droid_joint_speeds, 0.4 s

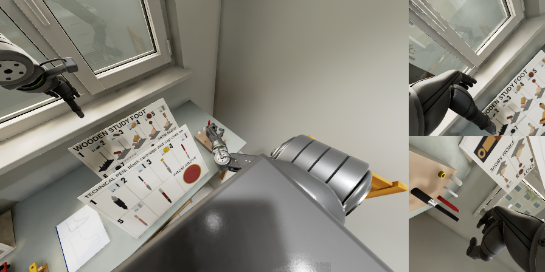R joints -16 43 -30 116 -67 -65 18, 421 -352 170, 46 -88 -8, 89 46 5, 13, tips 14 22 90, 15 57 92, 5 37 62, -8 34 56, -18 33 50. L joints 123 29 -112 101 81 -67 74, 564 75 442, 0 0 -100, -100 0 0, 81, tips 13 10 103, 18 -89 104, 3 -90 105, -11 -90 102, -24 -88 86. Torso joints 791. Base. Head -36 55. Camera 111 -43 710, 46 -34 -82, -59 -81 0

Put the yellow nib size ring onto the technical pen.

[-0.05, 0.35, 0.23, 0.38, 1.09, 0.11, -0.12, 0.84, 0.000, 0.000, 0.000, 0.000, 0.000, 0.000, 0.000, 0.000, 0.000, 0.000, 0.000, 0.000, 0.000, 0.000, 0.000, 0.00, 0.00, 0.00, -0.01, 0.01, 0.00, -0.01, 0.00, 0.000, 0.000, 0.000, 0.000, 0.000, 0.000, 0.000, 0.000, 0.000, 0.000, 0.000, 0.000, 0.000, 0.000, 0.000, -0.002, 0.000, 0.000, 0.000, 0.00, 0.00]
